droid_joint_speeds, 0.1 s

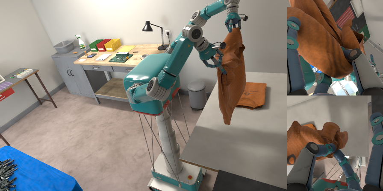R joints 108 51 -43 68 96 -107 -165, 511 -181 1509, 38 32 -87, -72 -49 -50, 0, tips 0 -8 121, 75 0 122, 0 5 118, -75 0 122. L joints 131 60 -101 60 -25 84 32, 508 176 1512, 17 -63 -76, 98 7 16, 0, tips 0 10 125, 76 0 122, 0 -4 127, -75 0 122. Torso joints 593. Base. Camera 760 -1075 2000, -54 65 -54, 84 50 -23

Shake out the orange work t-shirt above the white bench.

[0.31, -0.34, 0.13, -0.84, -0.33, -0.24, -0.41, 1.00, 0.000, 0.000, 0.000, 0.000, 0.000, 0.000, 0.000, 0.000, 0.000, 0.000, 0.000, 0.000, 0.01, -0.42, 0.05, -0.93, 0.03, 0.51, -0.14, 1.00, 0.000, 0.000, 0.000, 0.000, 0.000, 0.000, 0.000, 0.000, 0.000, 0.000, 0.000, 0.000, 0.002, 0.000, 0.000, 0.00]
